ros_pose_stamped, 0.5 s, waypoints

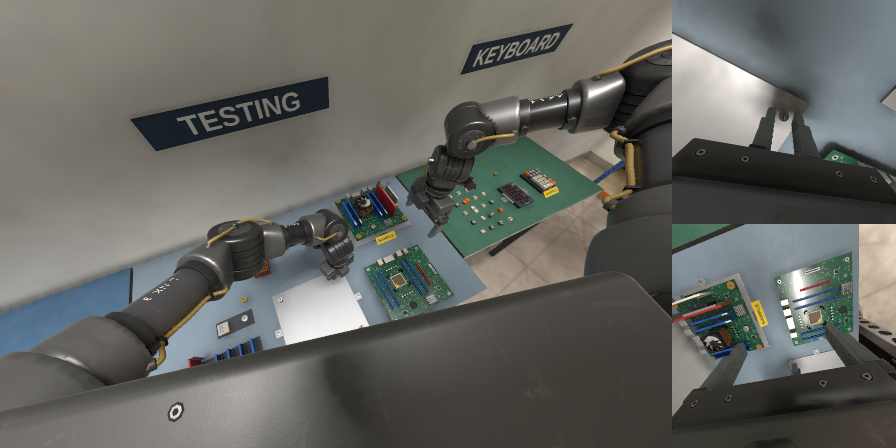R 438 -338 266, 0 0 -100, -99 -16 0, 110. L 404 -77 33, 0 0 -100, 46 -89 0, 24. Base. Camera 119 -15 813, 53 -11 -84, -20 -98 0
right_pose: {position: {x: 0.4382, y: -0.3376, z: 0.2660}, orientation: {x: 0.763, y: -0.647, z: 0.001, w: 0.001}}
right_gripper: {position: 0.1100}
left_pose: {position: {x: 0.4044, y: -0.0775, z: 0.0333}, orientation: {x: 0.971, y: 0.238, z: 0.002, w: 0.001}}
left_gripper: {position: 0.0239}
base: {forward: 0.0000, left: 0.0000, turn_left: 0.000}

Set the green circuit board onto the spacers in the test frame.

right_pose: {position: {x: 0.4118, y: -0.3237, z: 0.2120}, orientation: {x: 0.889, y: -0.459, z: 0.001, w: 0.001}}
left_pose: {position: {x: 0.4137, y: -0.0277, z: 0.0636}, orientation: {x: 0.962, y: 0.274, z: -0.001, w: 0.001}}
base: {forward: 0.0000, left: 0.0000, turn_left: 0.001}
